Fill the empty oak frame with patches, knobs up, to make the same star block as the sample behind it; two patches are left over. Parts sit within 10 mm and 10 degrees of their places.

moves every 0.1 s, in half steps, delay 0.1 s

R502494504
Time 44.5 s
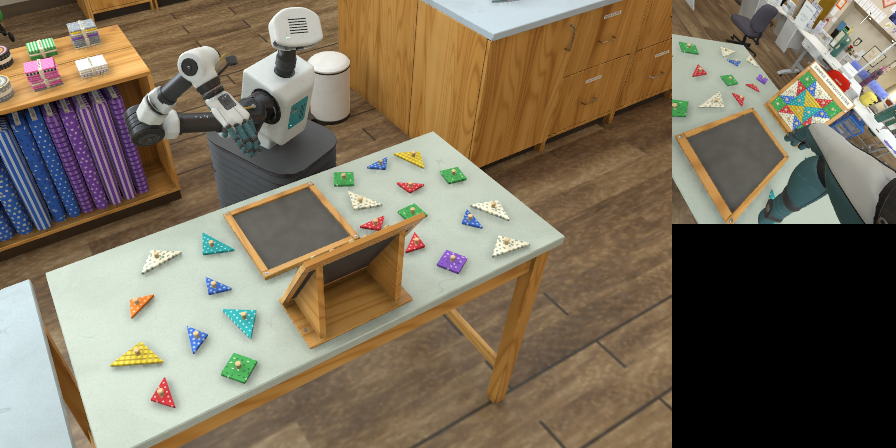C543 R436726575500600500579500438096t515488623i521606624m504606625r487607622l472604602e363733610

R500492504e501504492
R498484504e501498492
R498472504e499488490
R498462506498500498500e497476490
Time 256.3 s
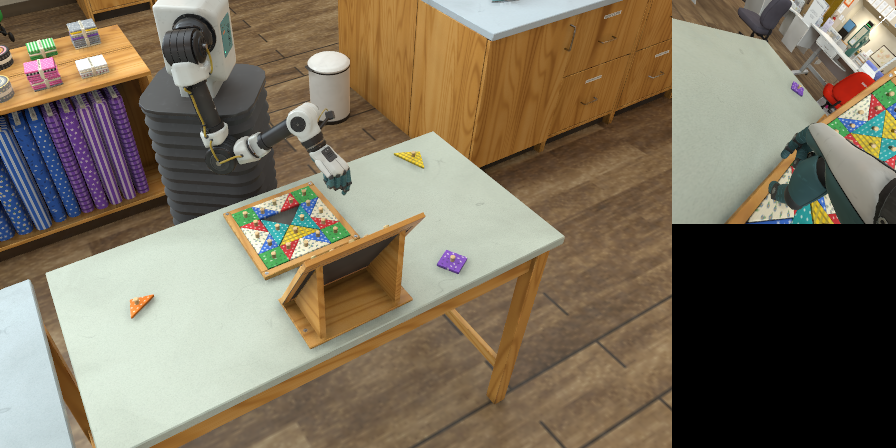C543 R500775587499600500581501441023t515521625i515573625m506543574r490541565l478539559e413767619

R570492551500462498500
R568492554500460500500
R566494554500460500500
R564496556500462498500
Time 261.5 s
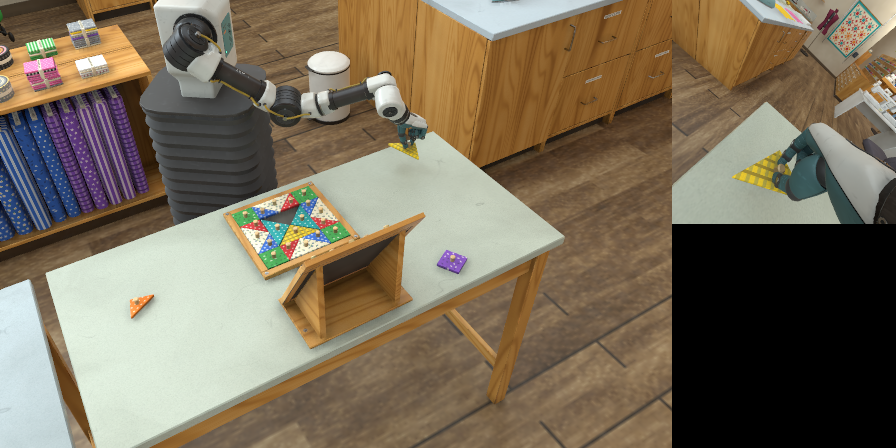C543 R554776641501600500583499556002t515534624i516558626m506544566r490541559l478540553e461740640

R436488442500538502500
R436490442498540502500
R436490444498540502500
R434490444500540500500
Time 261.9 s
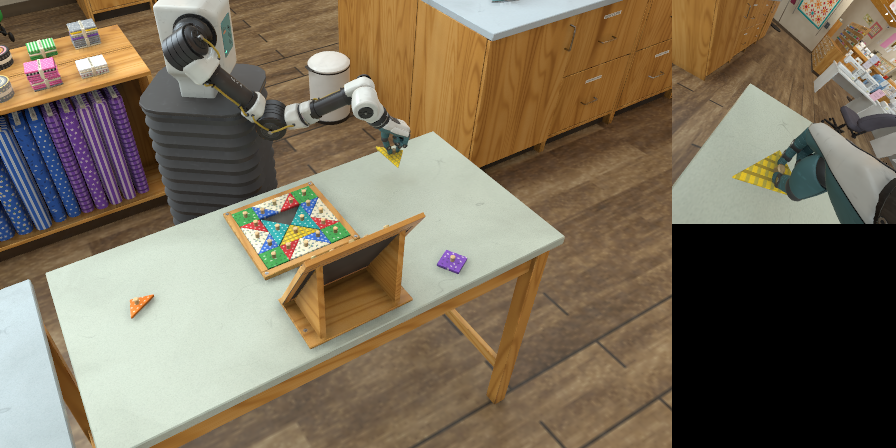C543 R541774628500600500595500530002t515534624i516558626m506544566r490541559l478540553e449751640

R434490444500538500500
R432492445498538502500
R434492446498538502500
R432494448500540500500
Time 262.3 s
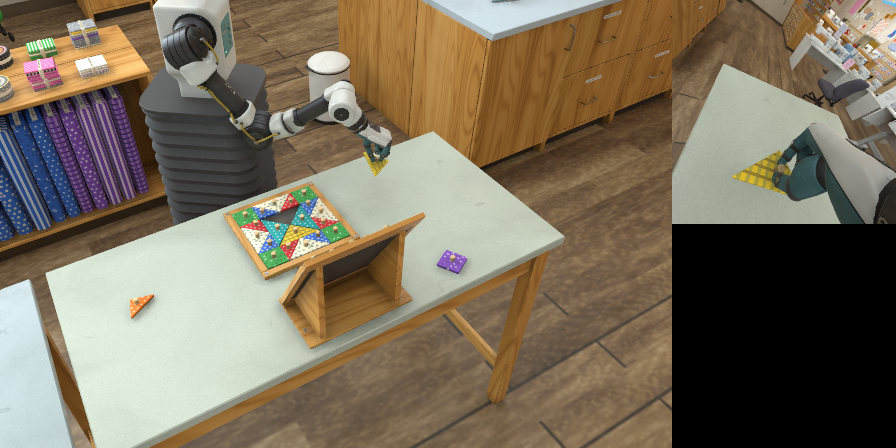C543 R528773616500600500600500503002t515534624i516558626m506544566r490541559l478540553e439759638

R430496451500540500500
R431496453500538502500
R431496453498538502500
R429498453498538500500
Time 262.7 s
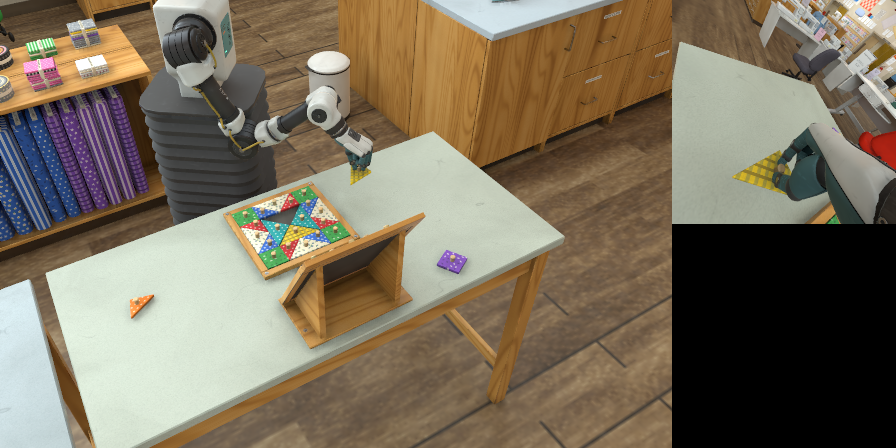C543 R514772605500600501597500475002t515534624i516558626m506544566r490541559l478540553e428764634

R427500455500540500500
R427500455500540502500
R427500457500538502500
R427502459498538500500
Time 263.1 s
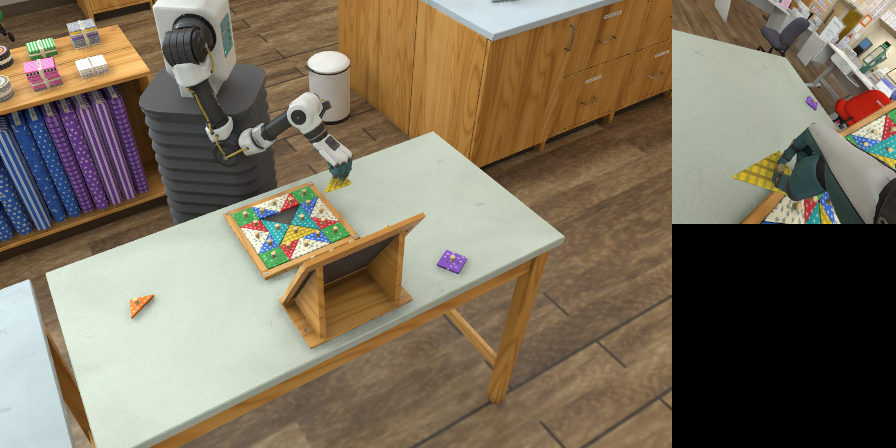C543 R499773594500600500586500448002t515534624i516558626m506544566r490541559l478540553e417768629

R425504459498540500500
R425504459500540502500
R425504461500538502500
R423504461500538502500
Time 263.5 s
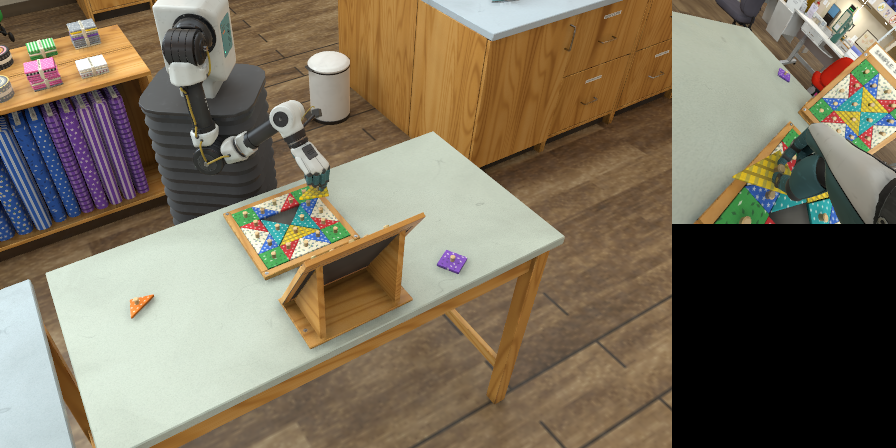C543 R483774585500600500568500426002t515534624i516558626m506544566r490541559l478540553e403769621

R423506463500538500500
R427508465498538500500
R430514467498536502500
R442518472500530502500
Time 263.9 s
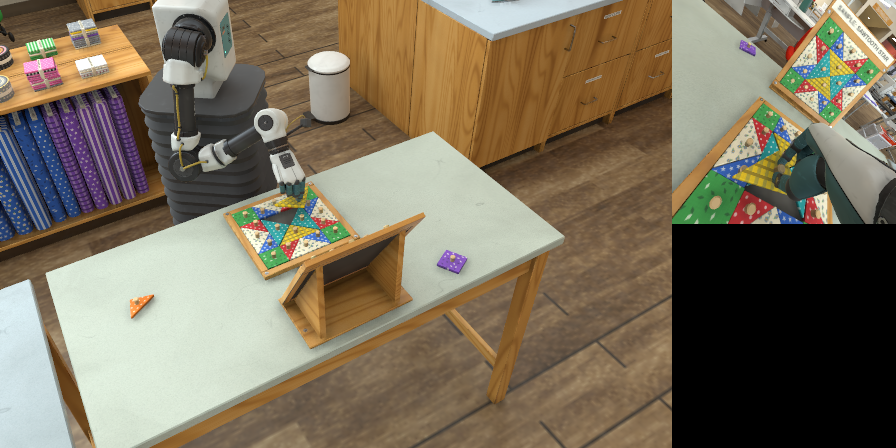C543 R467776577500600500545500411002t515534624i516558626m506544566r490541559l478540553e388766609

R459524481500522500500
R477524490500514500500
R490514499
hold
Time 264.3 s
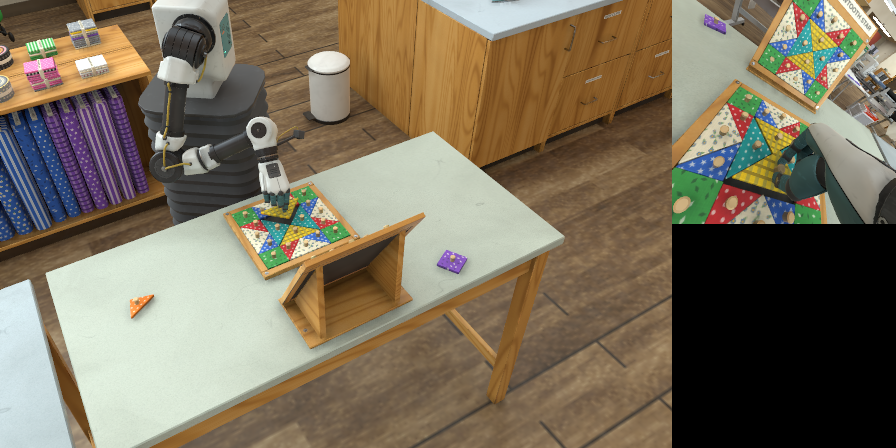C543 R459781572500600500532500405002t515534624i516558626m506544566r490541559l478540553e377762601

hold
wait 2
R502498502
R506498502
hold
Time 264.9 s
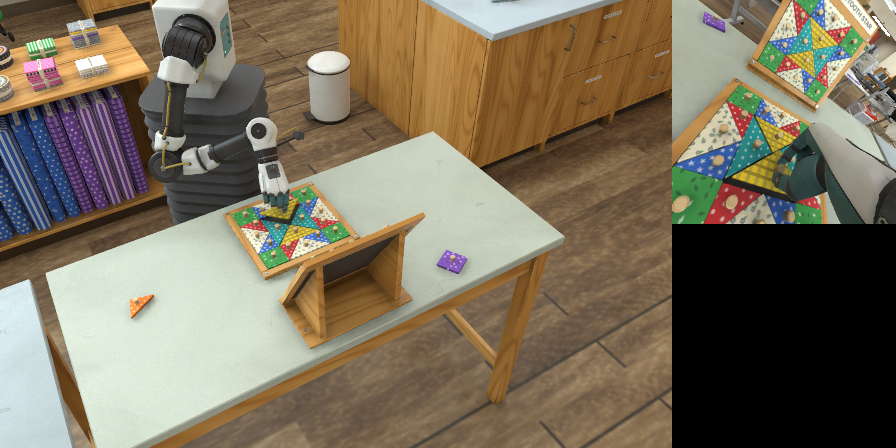C543 R459781573500600500532500405002t515534624i516558626m506544566r490541559l478540553e376761601

hold
hold
R502510504
R502522504500502500500
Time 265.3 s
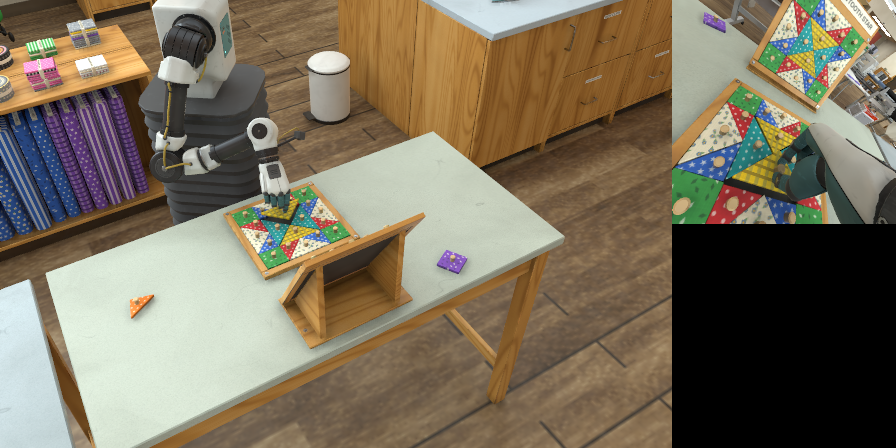C543 R460781572500600500532500405002t515534624i516558626m506544566r490541559l478540553e377762602

R500526502
R500522502
R500514504
R500508504
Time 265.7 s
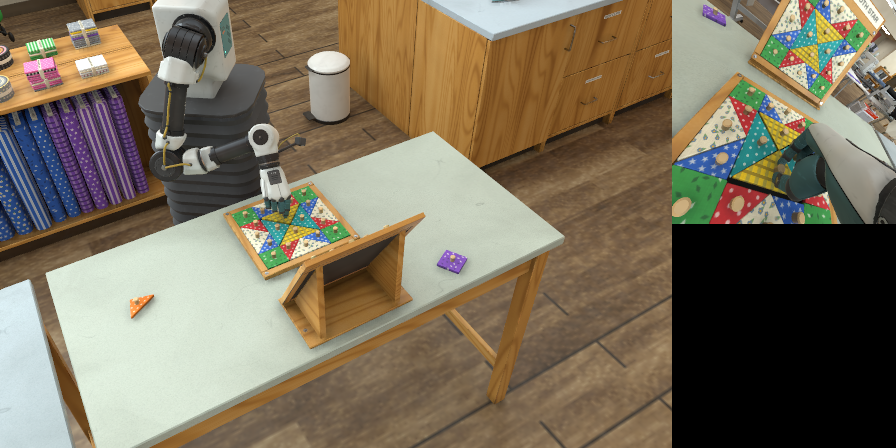C543 R460787573500600500531500405002t515534624i516558626m506544566r490541559l478540553e376763605

R498502506
R498500506
hold
R500500504
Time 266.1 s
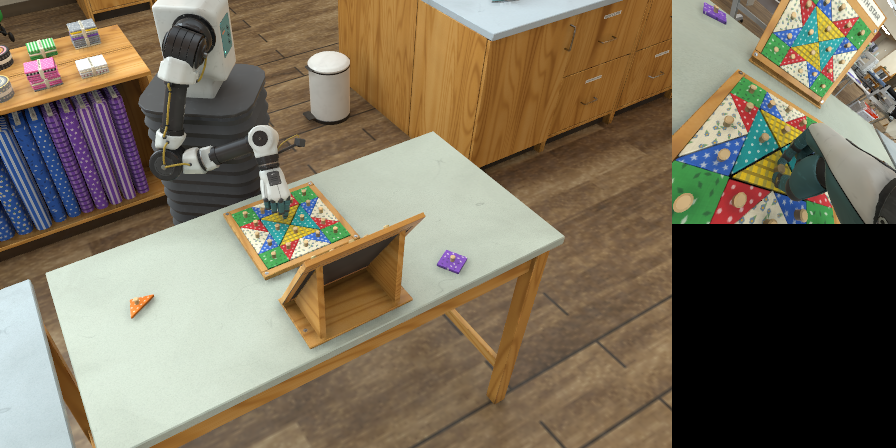C543 R459788573500600500531500405002t515534624i516558626m506544566r490541559l478540553e375763606

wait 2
R502498502t501505499i501495498
R502496502t500502500i500498500
Rt500499500i500501500
R502494502t500497500i499503500
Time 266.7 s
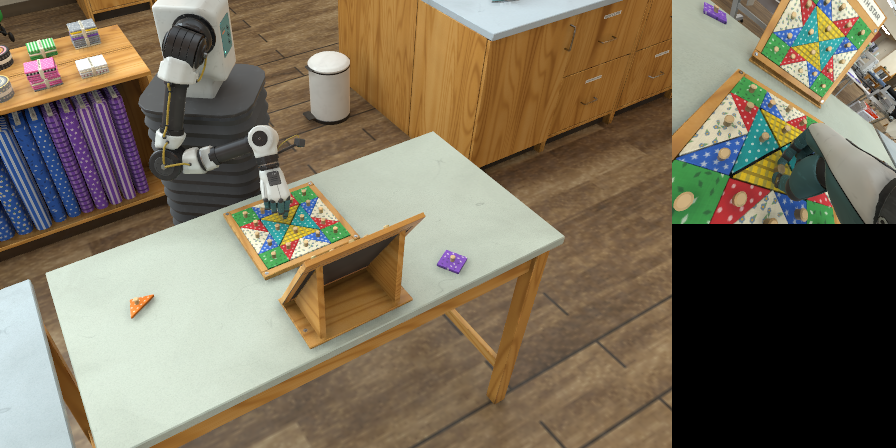C543 R459788573500600500531500405003t515533625i516558626m506544566r490541559l478540553e375763607

R502488502t500495499i499505499
R502480502t500486499i499516499m500500502r500500502l500499502
R502466504t500490500i499513500r500499505l500499504
R506454506500496500500m500500502
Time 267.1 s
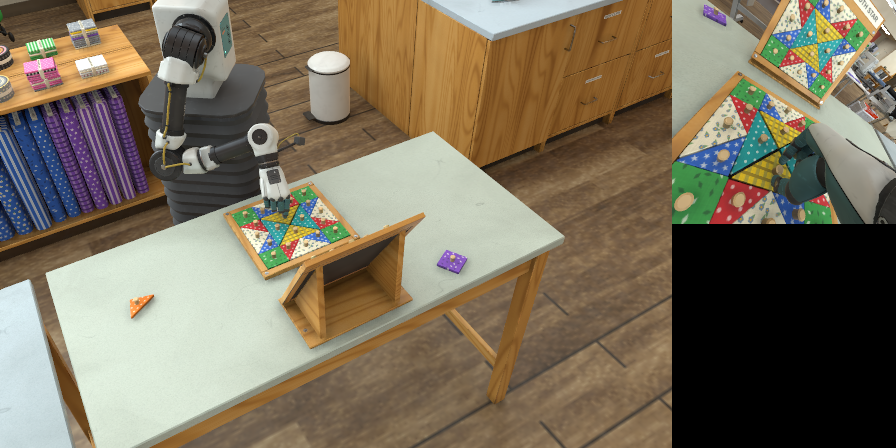C543 R459786573500600500531500405012t515527624i515564625m506544566r490541560l478540554e375763606

R521438513500484500500t500499500m500500502r500499504l501500504
R536430522500474500500m500500502r500500502l501500502
R546432527498466500500m500500502r500500502
R550442529500464502500m500500502l500500501
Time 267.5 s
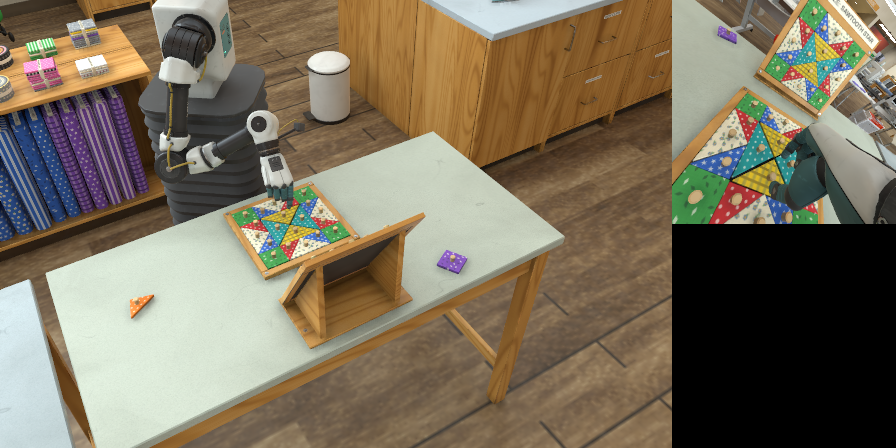C543 R463774575501600500541500409023t515521624i515573626m506544569r490540565l479539559e382763603

R552448531500462502500m500500502
R552454531500462500500i500499500m500500502
R550456531500462498500m500500502
R550458529500462500500m500500502
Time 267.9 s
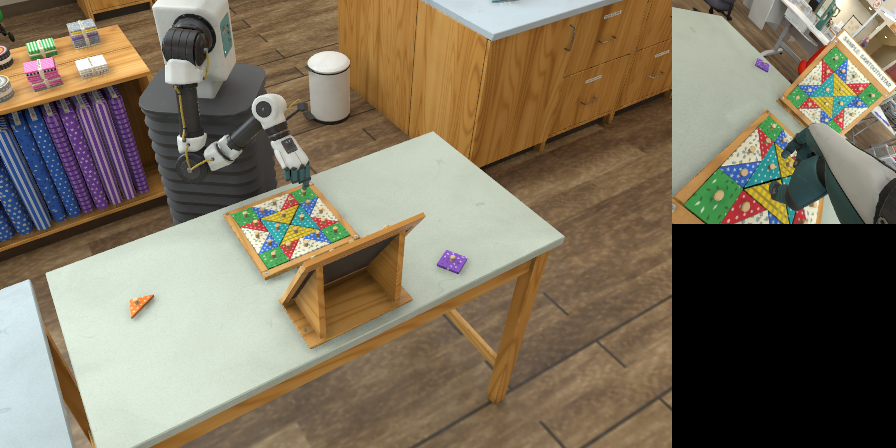C543 R473764581500600500563500423023t515521624i515573626m506544571r490540566l478539560e396766606

R546462527500466500500m500500502
R542468525500470500500m500500502
R534474522500476500500
R523480516500482500500
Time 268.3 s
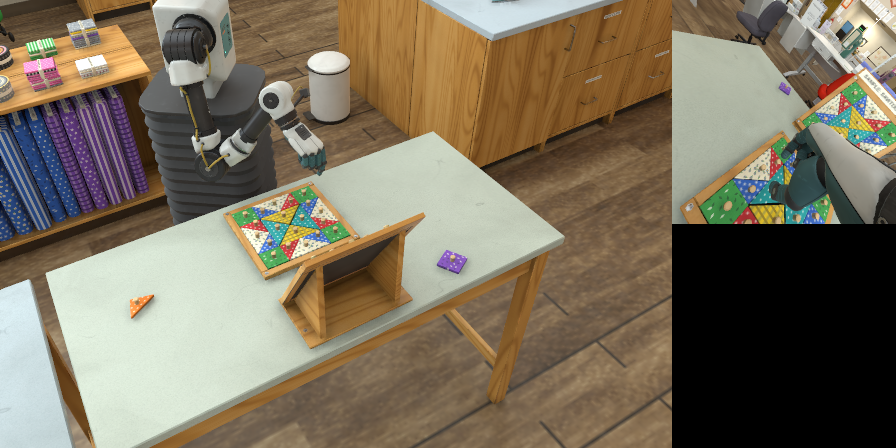C543 R482756586500600500581500441022t515521624i515573626m506543573r490540566l478539560e409766608

R511490509
hold
R500498504
hold
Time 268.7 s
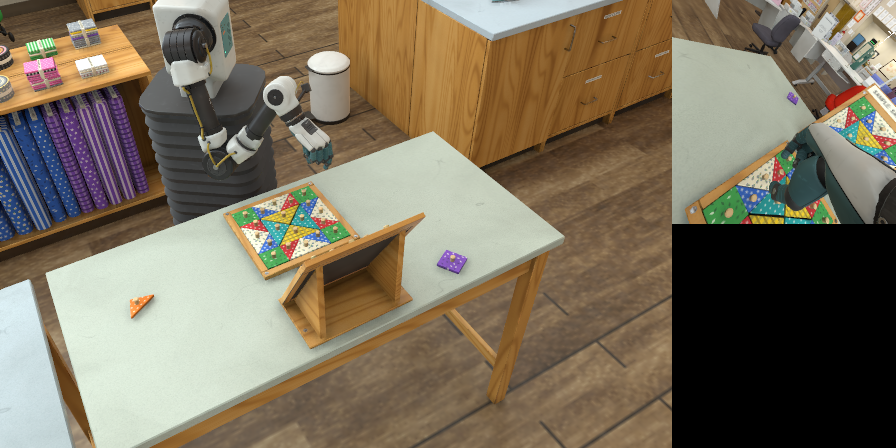C543 R485754588500600500585500447022t515521624i515573626m506543574r490540566l478539560e413765609

hold
hold
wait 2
R500496502500498500500
hold
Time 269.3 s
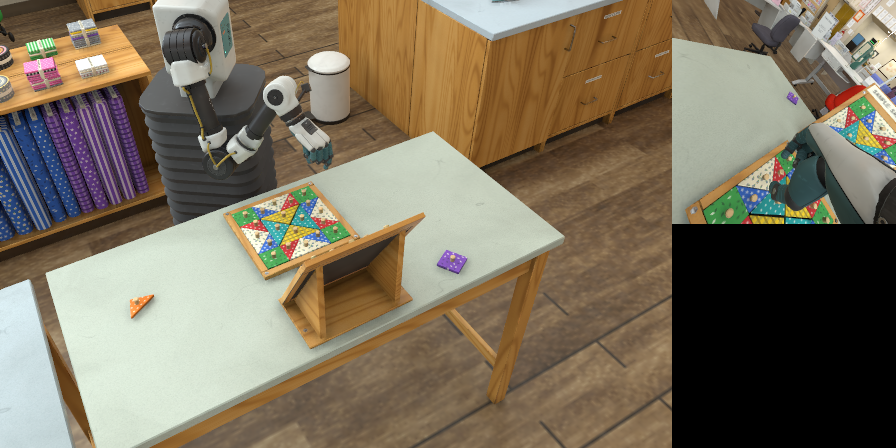C543 R485754588500600500585500447022t515521624i515573626m506543574r490540566l478539560e413765609

hold
hold
hold
hold
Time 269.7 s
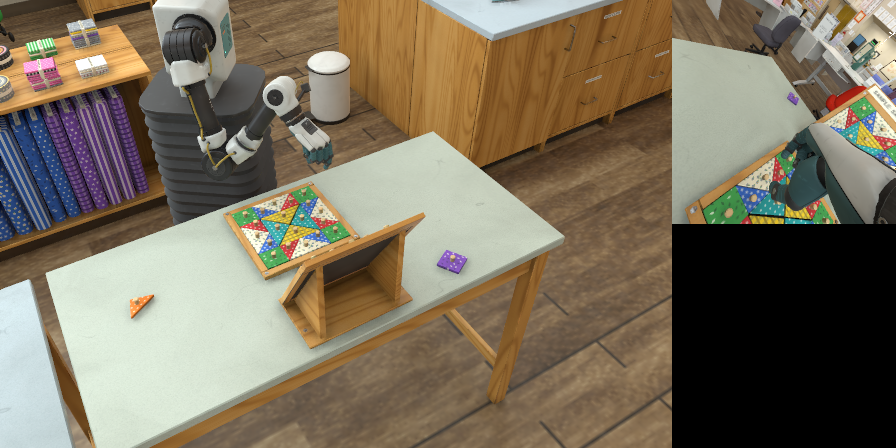C543 R485754588500600500585500448022t515521624i515573626m506543574r490540566l478539560e413765608

hold
hold
hold
hold
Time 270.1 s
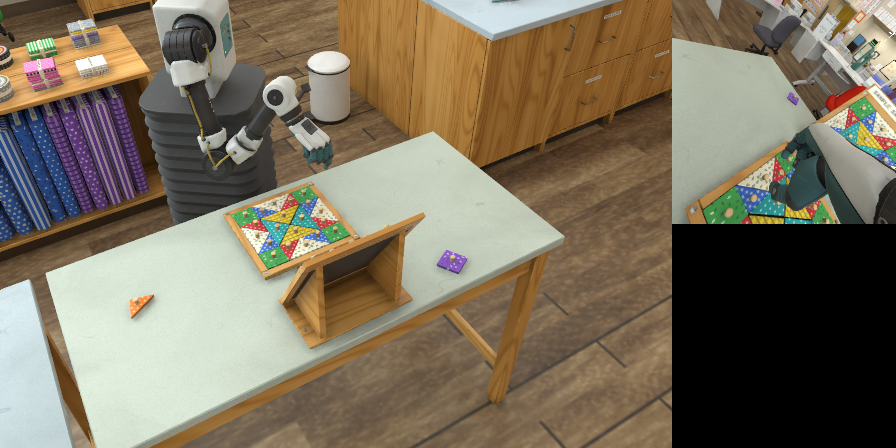C543 R485754588500600500585500448022t515521624i515573626m506543574r490540566l478539560e413765608

done
